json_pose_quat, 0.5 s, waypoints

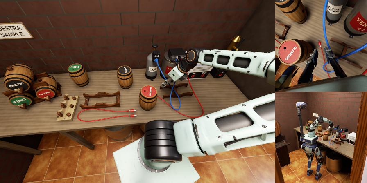R 345 -280 174, 35 11 -93, 30 -95 0, 28. Base. Head -26 52. Camera -12 102 700, 56 -27 -78, -44 -90 0
{"arm": {"position": [0.345, -0.280, 0.174], "rotation": [0.031, -0.971, -0.149, -0.185], "gripper": 0.028}, "base": [0.000, 0.000, 0.000], "head": [-0.450, 0.900]}

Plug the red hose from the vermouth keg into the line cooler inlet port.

{"arm": {"position": [0.384, -0.256, 0.035], "rotation": [0.057, -0.971, -0.141, -0.183]}, "head": [-0.448, 0.899]}
